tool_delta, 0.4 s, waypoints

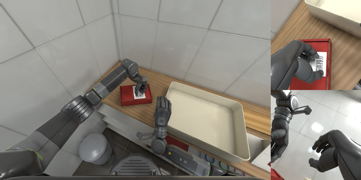R 129 493 331, 13 15 98, 2 -99 14, 24, tips 15 27 124, 21 67 126, 4 66 126, -12 66 121, -27 69 109. L 27 553 433, -15 95 -27, -75 -29 -60, 34, tips 15 -23 124, 21 -71 125, 4 -72 126, -13 -72 121, -28 -74 109. Base. Head 0 50. Camera 1451, 0 77 64, 100 0 0

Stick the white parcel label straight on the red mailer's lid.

R500500500500500500501t500499500i500500500m500501500r500500500l500500500 L507496519500500500501t500500500i500499500m500500499r500501500l500500500 B500500500
